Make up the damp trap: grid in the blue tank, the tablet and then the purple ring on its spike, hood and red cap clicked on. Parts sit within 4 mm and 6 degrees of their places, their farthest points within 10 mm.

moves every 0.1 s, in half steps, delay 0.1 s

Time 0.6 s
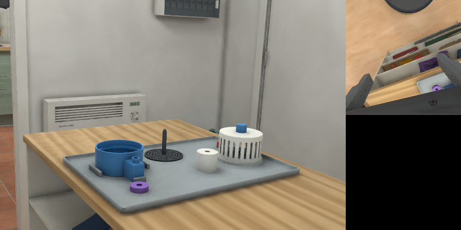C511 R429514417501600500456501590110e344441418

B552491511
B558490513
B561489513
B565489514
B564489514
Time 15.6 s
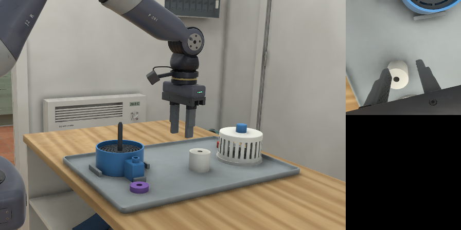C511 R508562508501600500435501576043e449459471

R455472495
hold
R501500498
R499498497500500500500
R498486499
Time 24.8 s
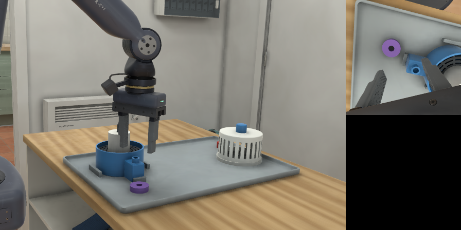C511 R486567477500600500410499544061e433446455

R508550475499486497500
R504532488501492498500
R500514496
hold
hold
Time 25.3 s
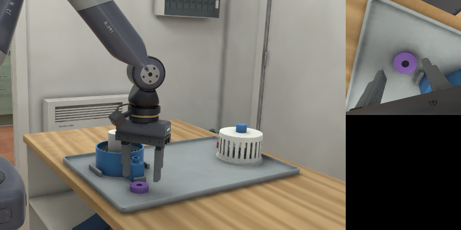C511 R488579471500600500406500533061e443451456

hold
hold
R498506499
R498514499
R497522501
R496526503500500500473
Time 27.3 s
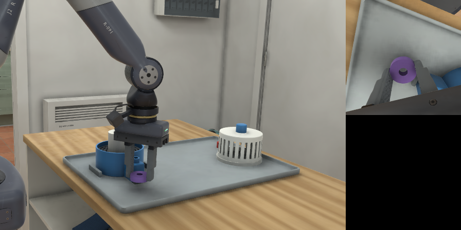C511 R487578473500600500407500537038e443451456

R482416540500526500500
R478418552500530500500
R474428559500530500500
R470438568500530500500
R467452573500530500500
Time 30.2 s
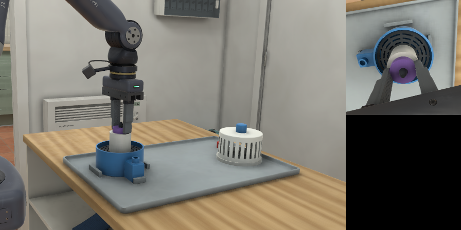C511 R473561505500600500434500575038e426446464

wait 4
R501500498500500500517
hold
hold
R498498499
hold
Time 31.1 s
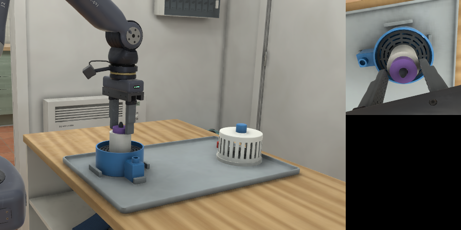C511 R473561505500600500434500575055e426446464

hold
R501498498
R501486498
R504474500
R531470509501500498500
R566474520504500497497
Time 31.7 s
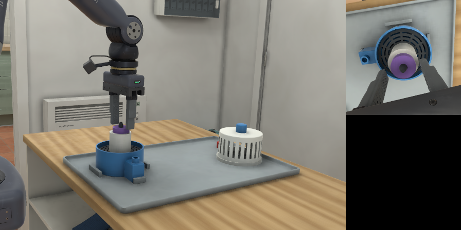C511 R474558505500600500434500575055e425445463

R589486528505502496500
R600494533506502492500
R605498536507500490500
R603498535507500490500
R606500534509500491500
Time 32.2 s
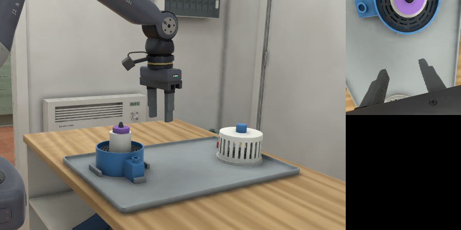C511 R500555514506600505435500576052e437451468

R603502535509500491500
R603502535508500488500
R605502536508500488500
R606502534507500490500
R603502535507500490500
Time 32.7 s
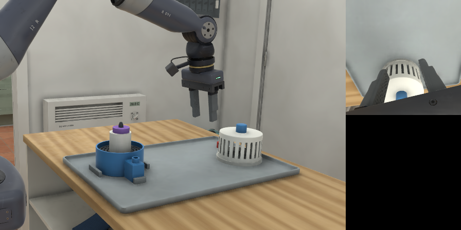C511 R529555524514598512435500576052e453463475

R595502533507500490500
R588502530507500490500
R563502521505500494500
R540500514505500496500
R518500505
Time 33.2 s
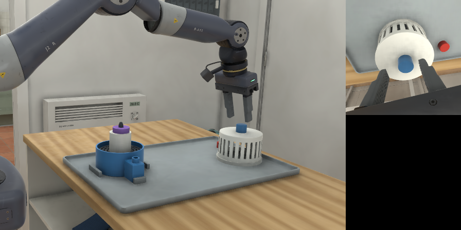C511 R551556532520596517435500576052e467480480

hold
hold
R498498499
hold
R496508503
R496520507
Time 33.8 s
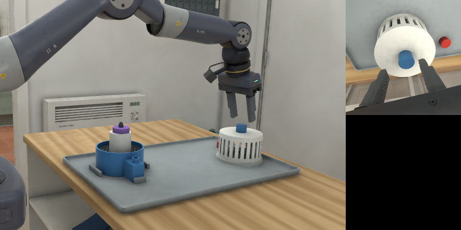C511 R553556533521596518435500576052e469482481

R500530509
R504536509500500500460
R504528505500500500460
R502516501500500500460
R500504500500500500460
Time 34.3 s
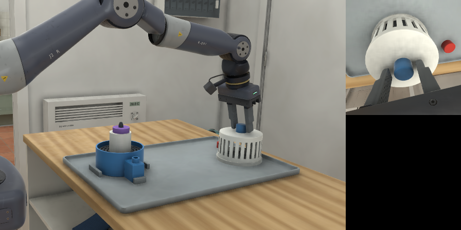C511 R554565535521596518435500576038e471487483

R498500499500500500466
hold
hold
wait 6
R496484498
R491470495
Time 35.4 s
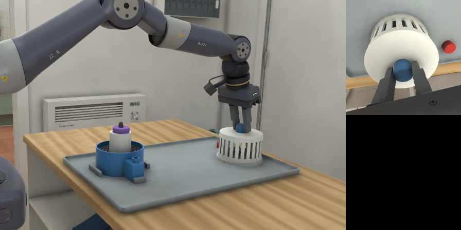C511 R553565535521596518435500576028e471487483

R467456485
R440450476
R424446472
R417446469
R412446466
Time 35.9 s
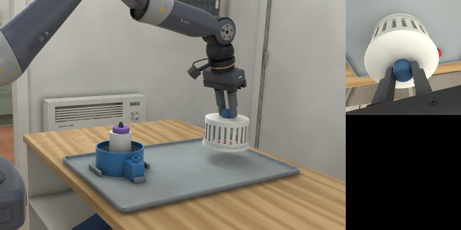C511 R540553530521596518435500576028e461472478

R410450465
R410454465
R408456464
R408458464
R406460463
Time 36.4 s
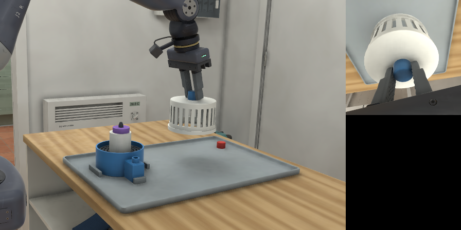C511 R516540521521596518435500576028e441453468

R406464465
R404468464
R404472464
R406478465
R410486465
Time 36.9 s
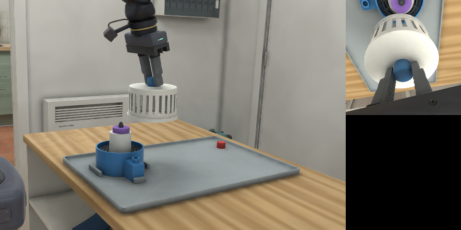C511 R490532511521596518435500576028e418442455

R418492467
R442500477
R464502486
R485502494
hold
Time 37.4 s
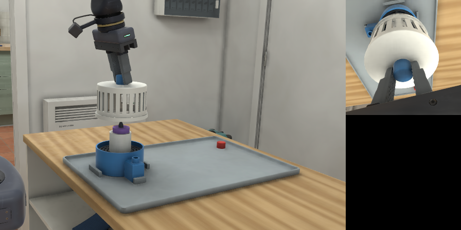C511 R473531505521596518435500576028e403440444

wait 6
R501500498
hold
hold
hold
R499512502499500497500
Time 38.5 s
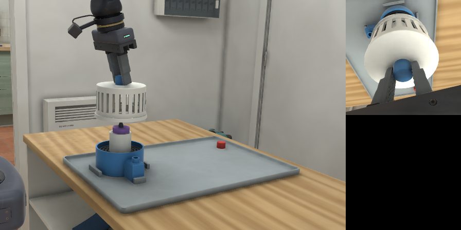C511 R473531505521596518435500576028e403440444

R496528503497498496500
R495548504494498495500
R495560506492500494500
R492560507494500495500
R493550505496500495500
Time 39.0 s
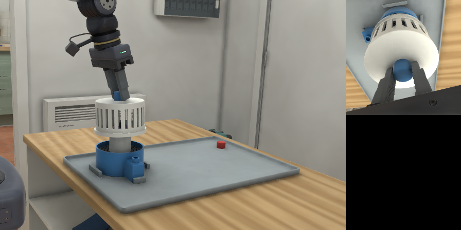C511 R472543507525596513434506575028e407440448

R497538501
R501524498
R506512492502500501500
R510506485504500505500
R509508487508500506500
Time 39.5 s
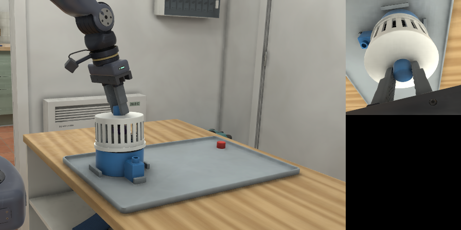C511 R472551506526596513434507575028e411441452

R507510490510500507500
R505506496504500505500
R502504496
hold
hold
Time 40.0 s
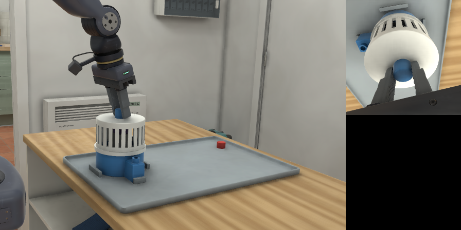C511 R473552505521596518434500575028e412441452

R501508498
R501514498
R501520498
R501524498
R503528499
R503532499
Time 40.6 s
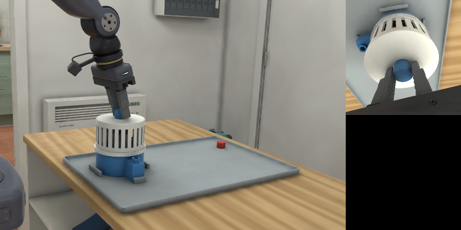C511 R473552505522596519434500575028e413441452

R501532498499500502500
R502532496
hold
hold
R501522498
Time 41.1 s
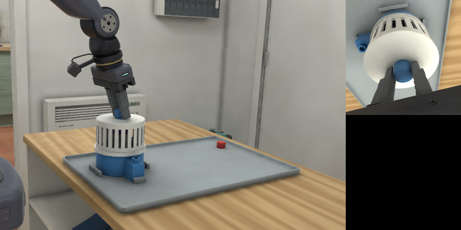C511 R473552505522596520434500575028e413441452

R501512498
R501506498
R503500499
R503496499
R503492499
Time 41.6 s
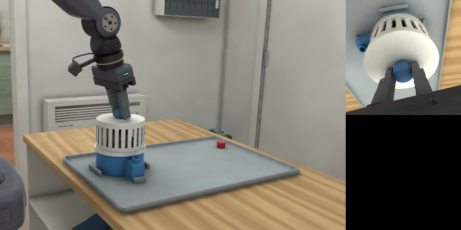C511 R473552505521596519434499575028e413441452

R501492498
hold
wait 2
R501500498
R501504498500500500517
R501504498
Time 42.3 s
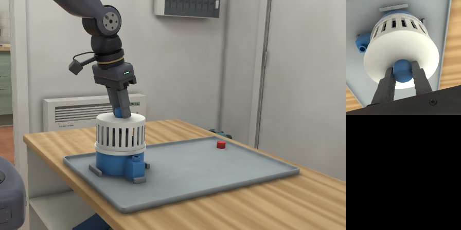C511 R473552505521596518434500575028e413441452

hold
hold
hold
hold
R496486495
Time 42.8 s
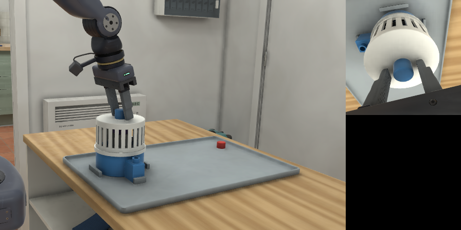C511 R474552505521596518434500575045e413441452

R497474496
R520470513501498498500
R550476535501496498500
R571498550503490499500
R582518560504486497500
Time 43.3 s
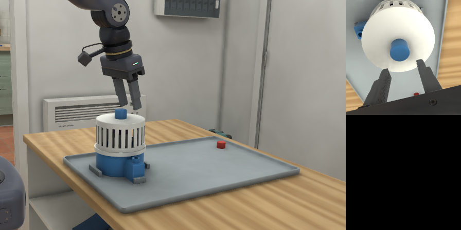C511 R480546510521596519433500574045e414441453

R585530562505486496500
R583534561505486496500
R582536560506484496500
R582536563506484496500
R582538563507484495500
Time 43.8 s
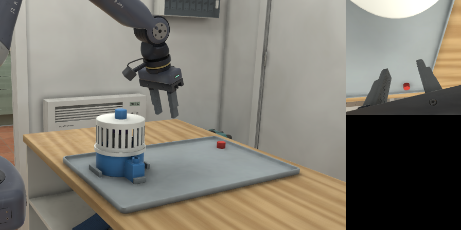C511 R503555527520595526423499563045e435450468

R581540562505484494500
R580540559505486496500
R582542560506486496500
R580542559506484496500
R580540559507484495500
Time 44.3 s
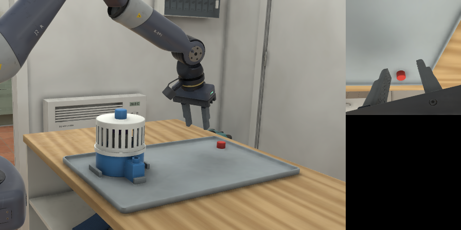C511 R525567544519593533414499552045e454467481

R576538557505486494500
R567536550505488496500
R548528538504492497500
R529516522503496499500
R513502509
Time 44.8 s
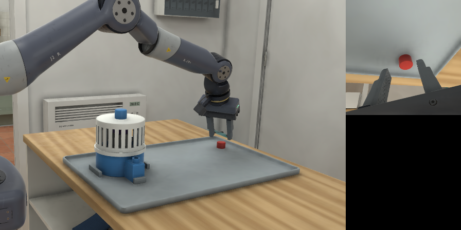C511 R543576557517591538409500542045e468489489

hold
hold
hold
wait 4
R495504502
R492514507
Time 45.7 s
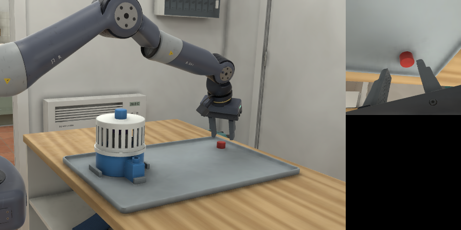C511 R544577558517591538409500542045e469492490

R495524513
R502528514500500500460
R502522510500500500460
R500514504500500500460
hold
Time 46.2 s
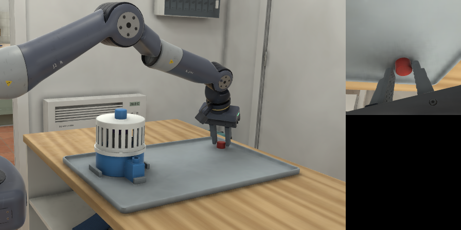C511 R543583562517591538409500542027e470497492

hold
R499490497
R499472497
R496440494501498498500
R489418487501496498500
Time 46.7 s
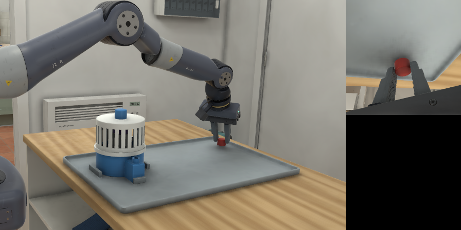C511 R543579562517591538409500541025e470496492

R479406476500490500500
R473404466499484502500
R465408455499482502500
R458414447500482500500
R452420440500482500500
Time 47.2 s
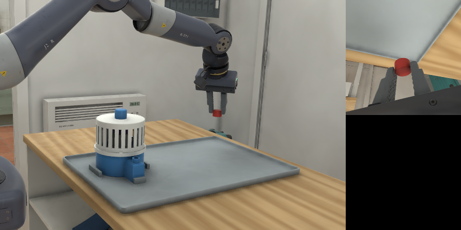C511 R537554553513591540405501530025e463479485

R447428437501482503500
R444438433499482502500
R443444428500482500500
R440450424500482500500
R438458423499482502500
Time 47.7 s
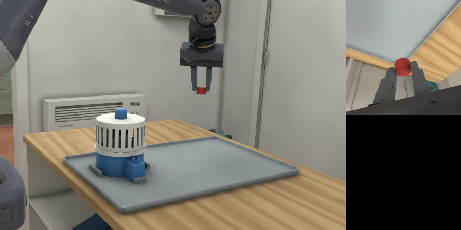C511 R522536535507590542401501514025e450459471

R436464420499480502500
R433472416499480502500
R435484417499482502500
R434496414500482500500
R433510416500482500500
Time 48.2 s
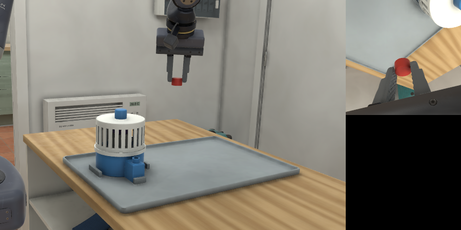C511 R504529513499591542400500496025e434447457

R435524417499482502500
R440542424499482502500
R447558432500482500500
R456574446500482500500
R466586458500482500500
